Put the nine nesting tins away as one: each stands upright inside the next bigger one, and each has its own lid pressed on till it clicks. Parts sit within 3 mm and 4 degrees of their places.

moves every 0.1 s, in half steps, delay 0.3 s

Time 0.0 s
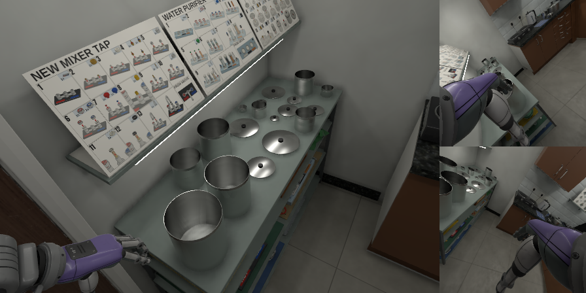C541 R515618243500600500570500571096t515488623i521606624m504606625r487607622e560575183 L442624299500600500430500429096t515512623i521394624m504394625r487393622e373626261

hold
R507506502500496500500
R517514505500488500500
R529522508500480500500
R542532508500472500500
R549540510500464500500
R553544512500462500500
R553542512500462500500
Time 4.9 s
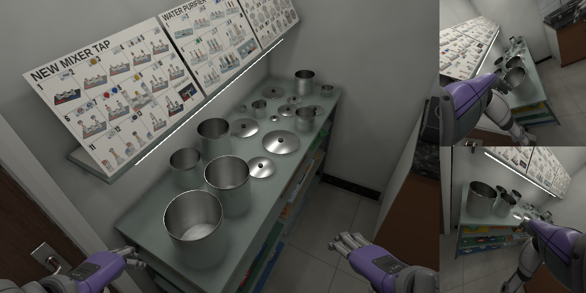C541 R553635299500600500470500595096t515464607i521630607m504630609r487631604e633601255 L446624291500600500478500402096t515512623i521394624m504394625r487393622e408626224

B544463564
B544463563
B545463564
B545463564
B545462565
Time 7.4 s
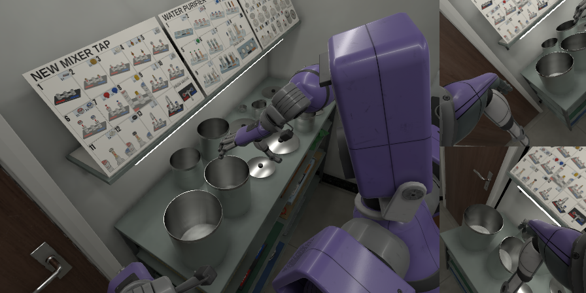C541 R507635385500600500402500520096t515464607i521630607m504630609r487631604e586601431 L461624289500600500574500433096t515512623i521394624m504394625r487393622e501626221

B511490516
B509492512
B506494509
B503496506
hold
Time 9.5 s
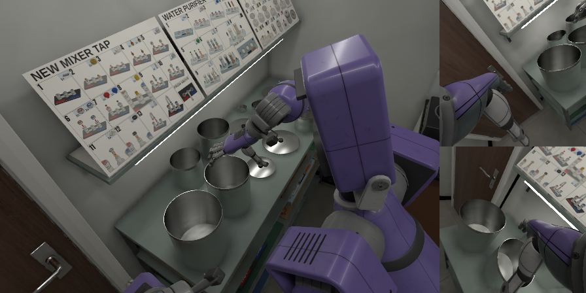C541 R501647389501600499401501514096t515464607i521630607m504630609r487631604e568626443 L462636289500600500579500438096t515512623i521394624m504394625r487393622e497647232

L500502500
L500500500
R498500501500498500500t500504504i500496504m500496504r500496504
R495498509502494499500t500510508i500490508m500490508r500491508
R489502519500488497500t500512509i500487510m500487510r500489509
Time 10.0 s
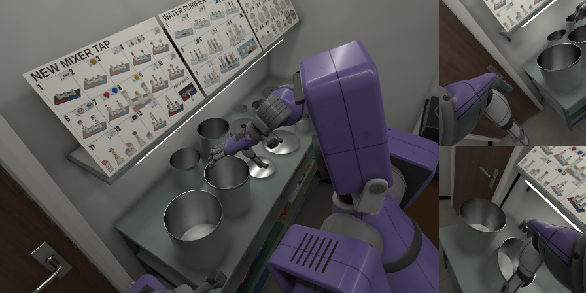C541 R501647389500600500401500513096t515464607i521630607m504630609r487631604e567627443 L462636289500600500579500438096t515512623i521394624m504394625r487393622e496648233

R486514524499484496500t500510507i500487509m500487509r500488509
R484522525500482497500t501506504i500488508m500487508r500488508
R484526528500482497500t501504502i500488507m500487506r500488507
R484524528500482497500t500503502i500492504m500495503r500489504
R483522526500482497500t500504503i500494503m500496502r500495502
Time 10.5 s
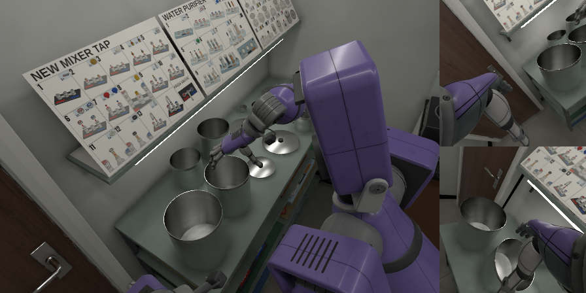C541 R498650393503600500400503502096t515478617i521613620m504613622r487615617e569630444 L462636289500600500579500438096t515512623i521394624m504394625r487393622e496648233

R484520528500482497500t500507504m500497500r500497501
R484522528500482497500t500507503m500497500
R484522525500484497500t500507503
R487522523500484497500t500505501i500497501m500499500
R489516519499486498500t500499500i500499500m500500501
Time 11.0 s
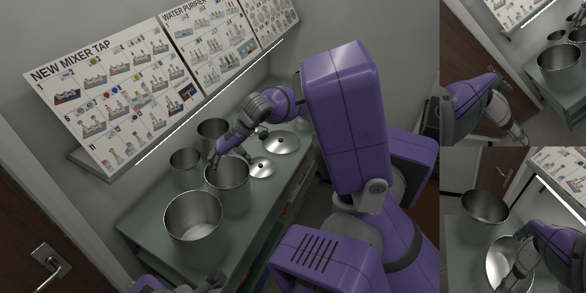C541 R494656401505600501401506484096t515486622i521604625m504604625r487605622e571636445 L462636289500600500579500438096t515512623i521394624m504394625r487393622e496648233

R495508509t500502501i500499500m500499500r500498500
Rt500501501i500502500m500501500r500499500
R500500500r500501500
Rm500501500r500501500
R498506501501500502500
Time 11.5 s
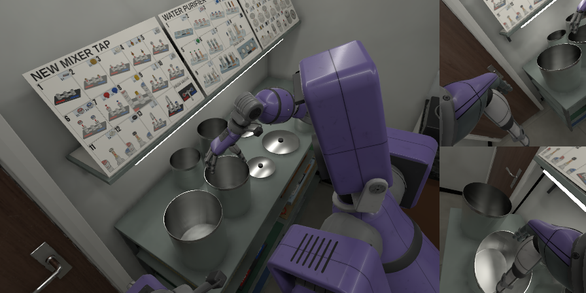C541 R492659405507600501403507475096t515490624i521602625m504603625r488603622e571638445 L462636289500600500579500438096t515512623i521394624m504394625r487393622e496648233

R496522498499500506500t500499500
R496544498497500510500t500497499i500502499m500502500r500503500
R501566502t500493497i500507497m500507498r500507498
R507574502500500500500t500497499i500503499m500503499r500503499
R504566502502500493500t500494497i500506497m500506497r500506497
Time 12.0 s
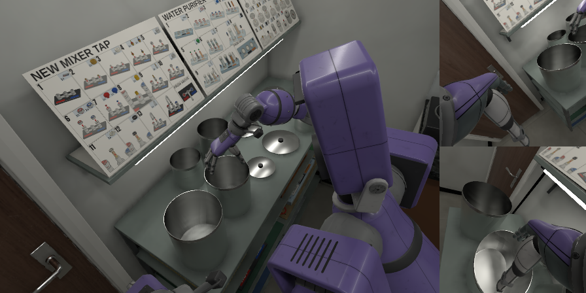C541 R491664405503600501403503475096t515489624i521604625m504604625r487605622e573642446 L462636289500600500579500438096t515512623i521394624m504394625r487393622e496648233

R500544500503500490500t500489495i500509494m500510494r500508495
R499522498t500486491i500515490m500511492r500512492
Rt502481486i500514490m500516488r500513490
R500502500t501477482i500512490m500517488r500513490
Rt498472477i500509492m500519487r500514490
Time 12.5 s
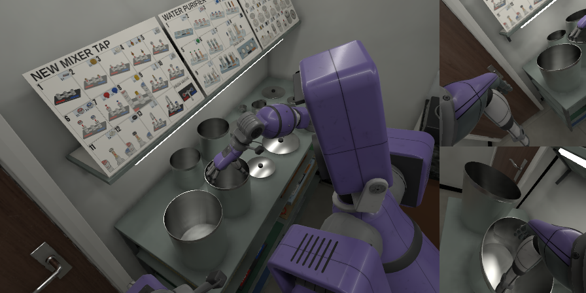C541 R492678405507600502403507475096t514482620i521617617m504612620r488614617e575648446 L462636289500600500579500438096t515512623i521394624m504394625r487393622e496648233

Rt498468473i500509492m499520487r499514490
Rt501464469i500510493m499522486r499515489
Rt508460465i501510493m498524484r498516488
Rt507458463i501511493m498526482r498518486
Rt509457461m498527481r498519485
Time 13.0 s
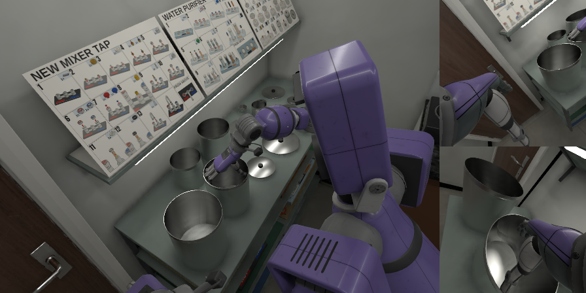C541 R492679405508600502403508475096t507488619i520624610m505617614r489621610e575648446 L462636289500600500579500438096t515512623i521394624m504394625r487393622e496648233

Rt511456460i502511492m498528480r497520484
Rt516454460m498528479r497519484
Rt518453460i503510493m498528479r497519484
Rt520453459i504510493m497529479r497518484
R500498500t522452459m497529478r497518483
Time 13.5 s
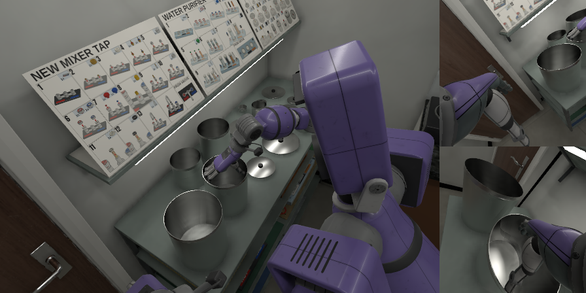C541 R492679405508600502403508475096t502492620i519628608m505623611r489627607e575648446 L462636289500600500579500438096t515512623i521394624m504394625r487393622e496648233

R500494500t524451458r496518483
R499488498t525451457i505509493m497528477r496518483
R499484498i505507494m497528478r496518483
R500484500t520450456
Rm496527478r495519482
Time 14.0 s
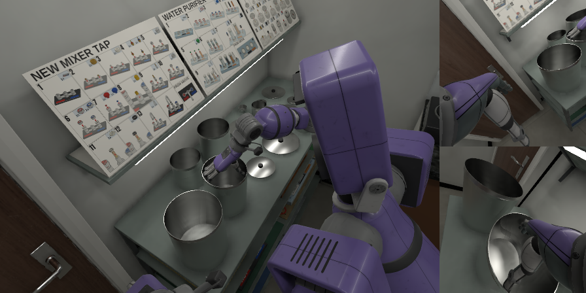C541 R492678405508600502403508475096t510494622i520631606m505626610r489629606e574648446 L462636289500600500579500438096t515512623i521394624m504394625r487393622e496648233

Ri505505496r494519482
R500496500t519449455m495527477
Ri505504497r493519482
R500492500i504503497m494526477
R500476500503500495500i504503498
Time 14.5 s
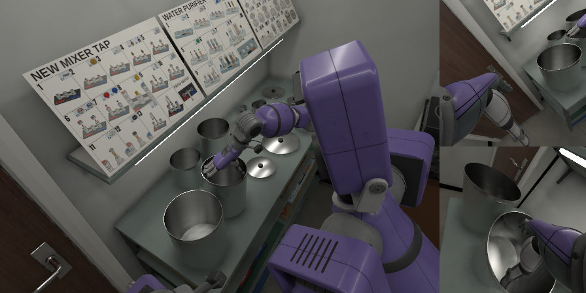C541 R492676405507600502403508475096t512495623i521632605m505628610r489629605e574647446 L462636289500600500579500438096t515512623i521394624m504394625r487393622e496648233

R500454500505500491500t518448455i503502498r492519481
R503430498504502489500i503502498
R507410499504502492500t518448455i503502499
R511396501503502495500t518448455r493520481
R513388500i501501500r493520480
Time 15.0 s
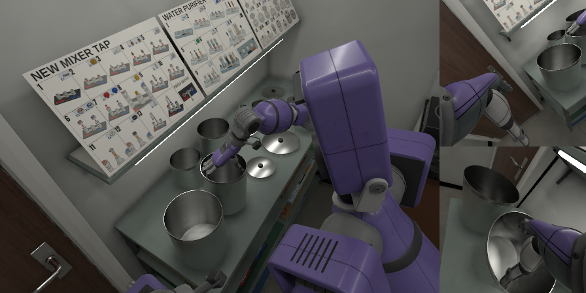C541 R492666405513599504404514476096t513496623i523632605m504628610r488629606e570640445 L462636289500600500579500438096t515512623i521394624m504394625r487393622e496648233

R510388497500502500500
R504388492t517448455
R495394481500500500500i499500500m496525478
R485408466500498500500t517448455r493521479
R471434444501496502500i499499501
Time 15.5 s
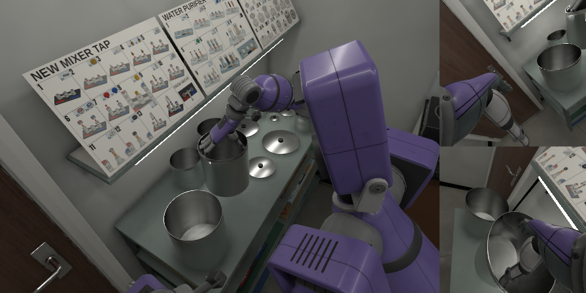C541 R495637405516599505404517478096t514496623i523632606m503628610r487629606e565624441 L462636289500600500579500438096t515512623i521394624m504394625r487393622e496648233

R457460427501494502500t517448455i499498501
R448482416500494500500m497525478e445464444
R443498405500494500500e450464440
R444508404501494502500t517448455r494522478e453468438
R444512404500494503500e451480435
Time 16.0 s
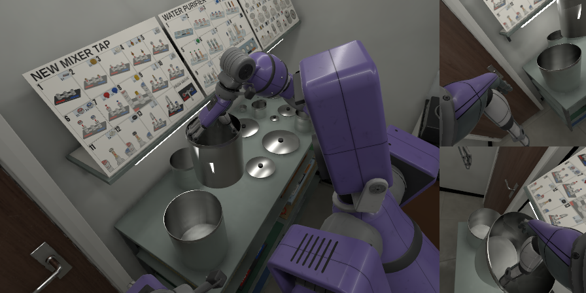C541 R488621391516598506405517474096t514496623i522630607m503628610r487629606e551610428 L462636289500600500579500438096t515512623i521394624m504394625r487393622e496648233

R448514416500494503500m498525478
R458516431500496503500
R469518451498496501500r494522477
R481516469r493522477e488496479
R492508486t517448455
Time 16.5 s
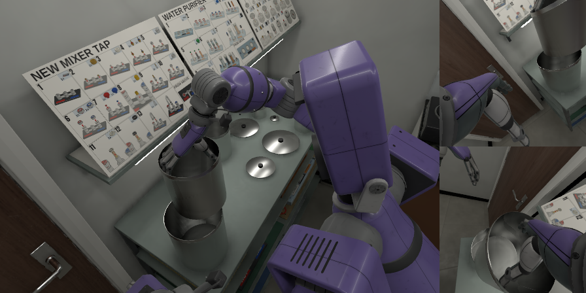C541 R473624366516598508406518469096t514496623i521630607m503628610r488629606e539606412 L462636289500600500579500438096t515512623i521394624m504394625r487393622e496648233

Rr493523477
Rr493523476
Rm498525478
R500496500501498502500
R501486494501492502500
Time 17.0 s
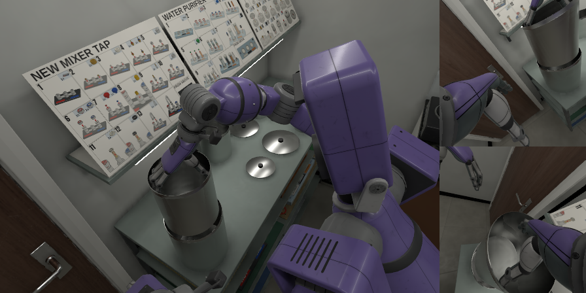C541 R470627360516598507407517468096t514496623i521630607m504629610r488630606e537605409 L462636289500600500579500438096t515512623i521394624m504394625r487393622e496648233

R503478488502486499500e503480485
R505480481502480499500r493523475e505474483
R509486475501472502500t516448455m499524478e506478488
R516494469500466500500e498502494
R529500466500468500500e478542497
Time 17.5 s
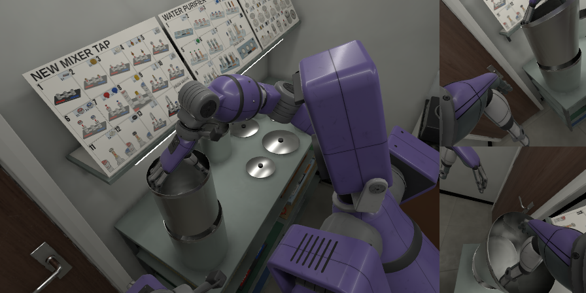C541 R470624357515598510412518457096t513496623i521630607m504629610r488630605e537602406 L462636289500600500579500438096t515512623i521394624m504394625r487393622e496648233

R546506461500480500500e487536510
R550510463500490500500r492524475e512498518
R538512467t516448456e520474512
R520514477499502498500e514480504
R507508489t516447456m499525479r492523475e507490502
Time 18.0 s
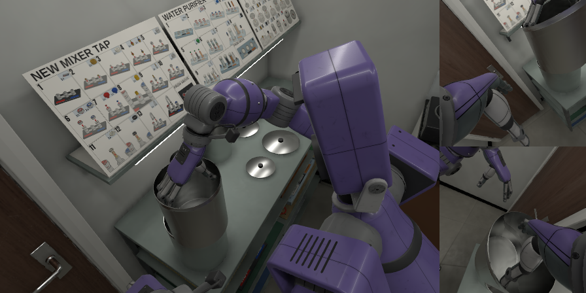C541 R479625349512598513422518440096t512496623i521630607m504628610r488630605e536605407 L462636289500600500579500438096t515512623i521394624m504394625r487393622e496648233

hold
R500498500t516447455
Rt515447455
R499498498500502500500t515447455
R496498501500508500500
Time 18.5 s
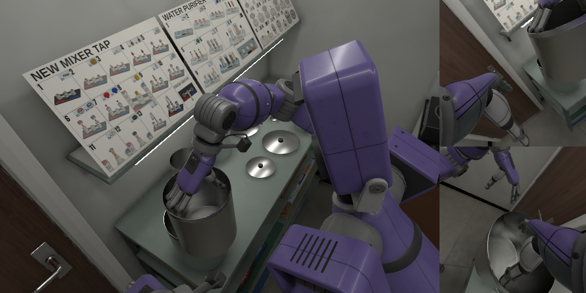C541 R482627346513598513422518440096t514497623i521630607m504629610r488630605e538602408 L462636289500600500579500438096t515512623i521394624m504394625r487393622e496648233

R490498510500510503500t515447455e506488501
R478494527r491523475e507492505
R473492540500500500500
R478500533500494500500t515447455
R485504522500490500500
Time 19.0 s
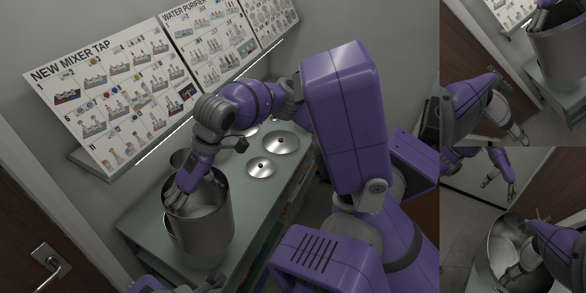C541 R479627348513598512419517444096t514497623i521630607m504629610r488630605e539601408 L462636289500600500579500438096t515512623i521394624m504394625r487393622e496648233

hold
hold
hold
R500498500t515447455
R500496500500502500500r490523475
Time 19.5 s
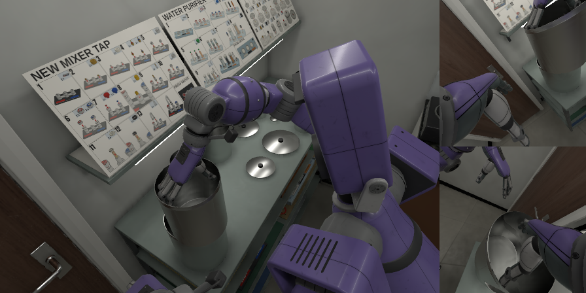C541 R476627353513598513422518440096t514497623i521630607m504629610r488630605e538603409 L462636289500600500579500438096t515512623i521394624m504394625r487393622e496648233

R501488502500506500500m499524479
R501490502498514501500
R501500504500522503500t515447456
R493504513501526502500
R478494527500526500500
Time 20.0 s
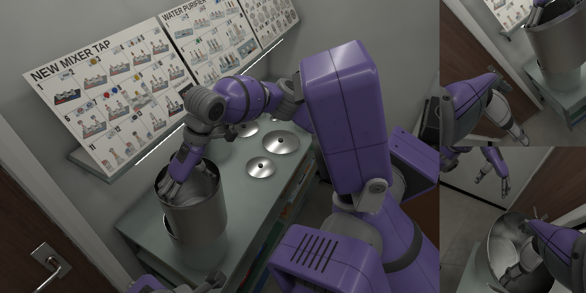C541 R476626354513598512419518445096t514497623i521630607m504629610r488630605e539602409 L462636289500600500579500438096t515512623i521394624m504394625r487393622e496648233

R469490532500522500500
R472502530500516500500
R482508519500508500500
R493504508
hold
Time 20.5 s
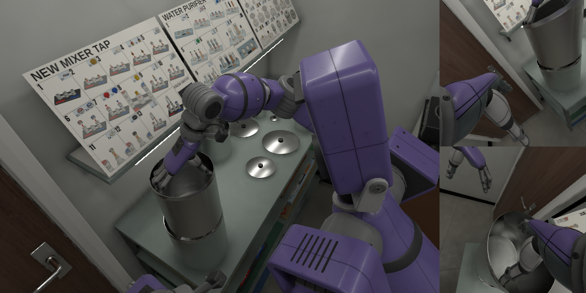C541 R471626360516598509409518463096t514497623i521630607m504629610r488630605e539601408 L462636289500600500579500438096t515512623i521394624m504394625r487393622e496648233

hold
R500510500m500524479r490523475
R500520503
R500522503
R501518502
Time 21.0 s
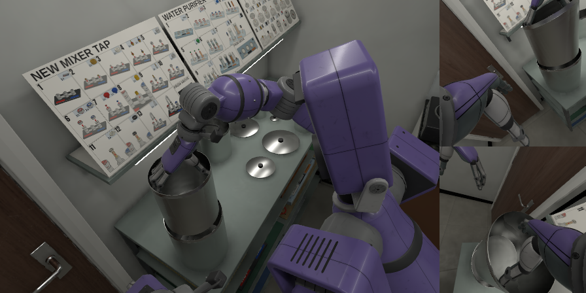C541 R470628361516598509408518464096t514497623i521630607m504629610r488630605e539602409 L462636289500600500579500438096t515512623i521394624m504394625r487393622e496648233

R502510499
Rr489523475
Rt514447455
hold
R500502500
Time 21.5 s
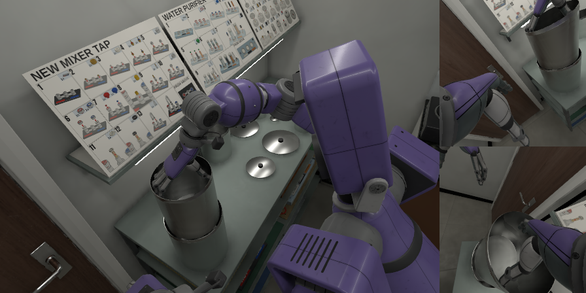C541 R470632361516598509409518464096t514497623i521630607m504629610r488630605e539604411 L462636289500600500579500438096t515512623i521394624m504394625r487393622e496648233

R500518500t515447456
R500538500t515447456
R500562500
R498582501
R500596500m501523479
R500606500
R500602500
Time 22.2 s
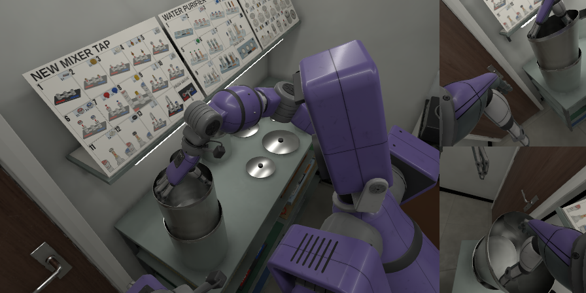C541 R469645361515598509408518464096t514497623i521630607m504629610r488630605e539611415 L462636289500600500579500438096t515512623i521394624m504394625r487393622e496648233

R500590500
R502572499m501524479
R502554499
R500534500500502503500t514447456
R497524500498500504500t509457475i500497503m501512493r494511491
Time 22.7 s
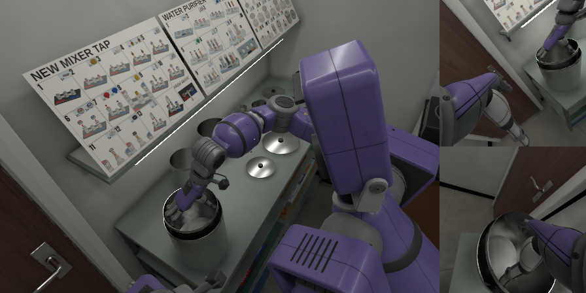C541 R470672361516598509409518464096t514497623i521630607m504628610r488630605e538624419 L462636289500600500579500438096t515512623i521394624m504394625r487393622e496648233

R497512500498500504500t503474490i500492507m500497504r498496504
R496502498497500505500t501480493i500488509m500491508r499490509
R496500498497500505500t500488495i500487509m500490507r500490508
R496500498497500505500t500504500i499486508m500490505
R496500498497500505500t500521504i499483507m500490504
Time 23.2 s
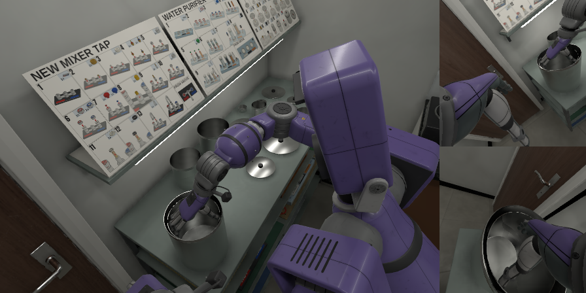C541 R469677361512599507408514464096t515490622i521622614m504621616r488623611e538628420 L462636289500600500579500438096t515512623i521394624m504394625r487393622e496648233

R496500498497500505500t501528504i499483505m500490502
R496502498497500505500t502483495i500508497m500505499
R496500498t500473493
R497500500498500501500
hold
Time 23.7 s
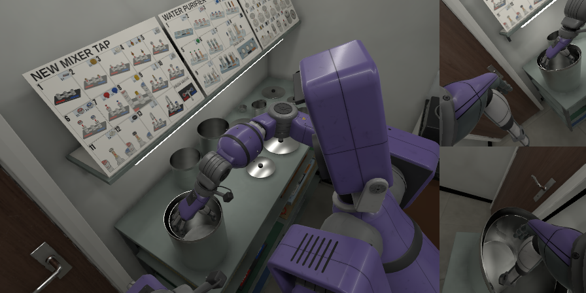C541 R468678360508600504407509463081t516507625i520600624m504607621r488616616e539629421 L462636289500600500579500438096t515512623i521394624m504394625r487393622e496648233

hold
R499500498t499495498m500503499
R498500497t499494497r499501499
R498500497t500493497m501504499
Rt501499500i500496502m500500501r500497502
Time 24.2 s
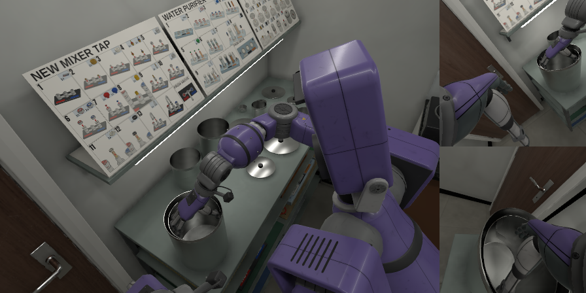C541 R467678360506600503407507463096t514482619i521615619m504614621r488616616e539629421 L462636289500600500579500438096t515512623i521394624m504394625r487393622e496648233

Rt501502502i500494504m500496503r500496503
R502498499t501503502r500496503
Rt501504502i500494503m500494503r500495503
R500498500t500507502i500494502m500498500r500495502
Rt500520504i500487504m500494501
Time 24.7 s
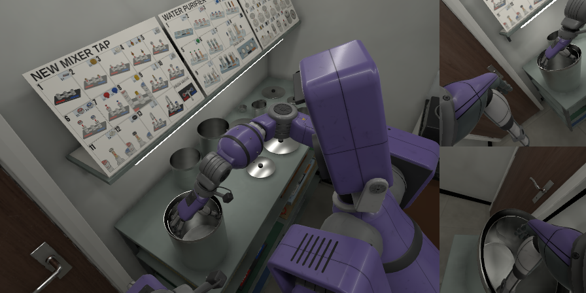C541 R467677359506600503407507463096t515483621i521611622m504611623r488612619e539629421 L462636289500600500579500438096t515512623i521394624m504394625r487393622e496648233

Rt500501501i501500500m501500500
R500496500t500507502i500496502m500496502
R500476500t500491498i500506498m500501500
R500452500m500501500
R500424500
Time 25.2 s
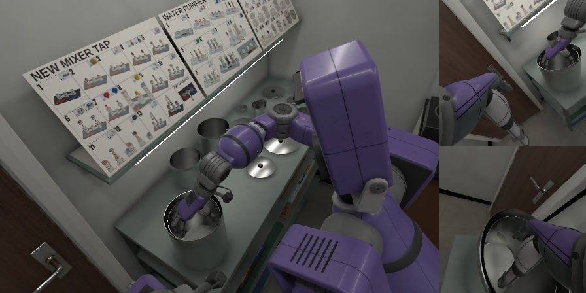C541 R467677359507600503407507463096t515493624i521603625m504606625r488607621e539629421 L462636289500600500579500438096t515512623i521394624m504394625r487393622e496648233

R501406504
R506416523498506504500
R513438551498514507500t500502501i500499501m500498501r500495501
R519464582496522511500t500508502i500493502m500492501r500493501
R524482601496526514500t500511502i500489502m500489501
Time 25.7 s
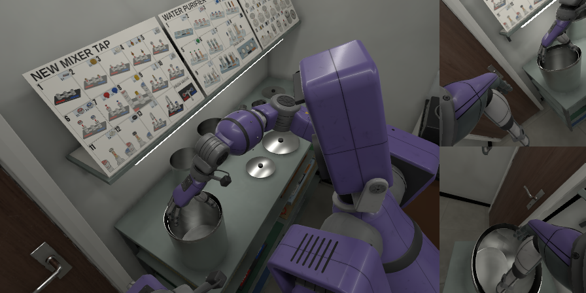C541 R467657361505600502406506465096t515487623i521607623m504607625r488607621e540619421 L462636289500600500579500438096t515512623i521394624m504394625r487393622e496648233

R525498608497528515500t500506501m500496500r500495500
R523506609498528514500t500503500i500496500m500496500r500496500
R523512612498528514500r500496500
R523514609498526514500t500500499
R523518609500526513500t500501499e573520537
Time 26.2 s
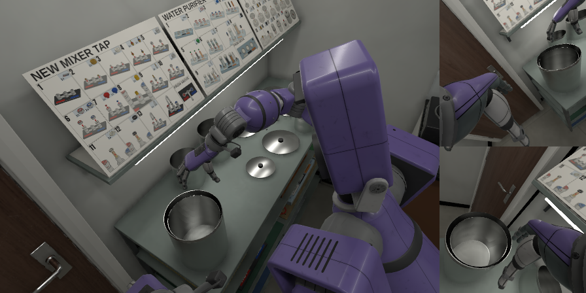C541 R473653391491600500401491491084t515497626i521596626m504597626r488598622e559621437 L462636289500600500579500438096t515512623i521394624m504394625r487393622e496648233

R521520606501528514500t500505501i500496501m500498500e568516531
R519522605503528513500t500501500i500499500m500500499
R519524608503526513500i500501500
R521518611503526513500m500501500
R526514607503526513500
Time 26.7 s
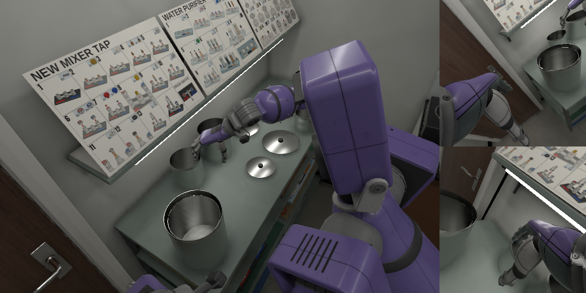C541 R478657418479598503403479514079t515500625i521593626m504595625r488596622e578627447 L462636289500600500579500438096t515512623i521394624m504394625r487393622e496648233

R528504606504528512500
R524498604507526512500
R508498606507524512500
R491498607504524512500
R473500601505520509500e483504498
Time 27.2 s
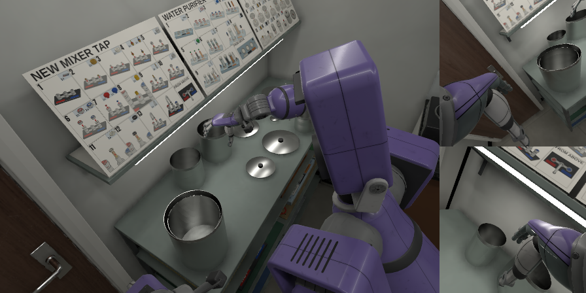C541 R484660448469594513413467536082t515498624i521595626m504596625r488596622e593633450 L462636289500600500579500438096t515512623i521394624m504394625r487393622e496648233

R464504593506516508500e469502496
R466504570506512508500
R473504550505508506500
R484500525502504503500
hold
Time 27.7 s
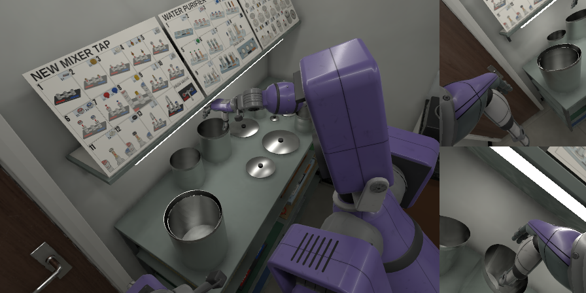C541 R478660474464591523424458549082t515498624i521595626m504596625r488596622e589635450 L462636289500600500579500438096t515512623i521394624m504394625r487393622e497648232

hold
hold
R495514504496500495500
R489532506494500489500
R489552506489500483500
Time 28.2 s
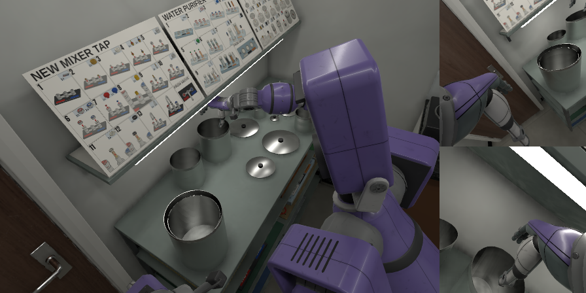C541 R476660477463590524425456550082t515498624i521595626m504596625r488596622e587635450 L462636289500600500579500438096t515512623i521394624m504394625r487393622e497648232

R494566502485502478500t500497500i500503500m500503500r500503500
R500574497484502477500t500493500i500507500m500507500r500507500
R502570496485500478500
R503558498489500483500
R503540498493500488500
